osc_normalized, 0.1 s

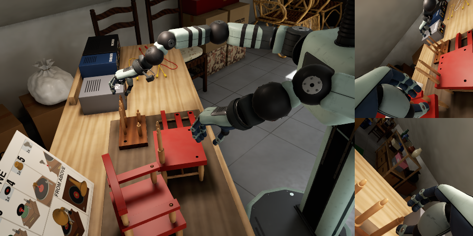R 746 -291 171, 33 -3 -95, 94 -12 33, 35, tips 13 16 104, 20 63 106, 5 63 105, -8 34 55. L 520 187 285, 15 -14 -98, -70 68 -21, 20, tips 13 -23 105, 18 -56 106, 4 -56 105, -10 -56 102. Base. Camera 663 666 714, -11 -80 -59, -98 18 -6

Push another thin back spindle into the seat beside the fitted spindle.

[0.003, -0.003, -0.056, 0.000, 0.000, 0.000, 0.43, 0.000, 0.000, 0.000, 0.000, -0.011, 0.000, 0.000, 0.000, 0.000, 0.000, 0.000, 0.000, 0.000, 0.000, 0.000, 0.000, 0.000, 0.000, 0.50, 0.000, 0.000, 0.000, 0.000, 0.000, 0.000, 0.000, 0.000, 0.000, 0.000, 0.000, 0.000, 0.000, 0.000, 0.000]
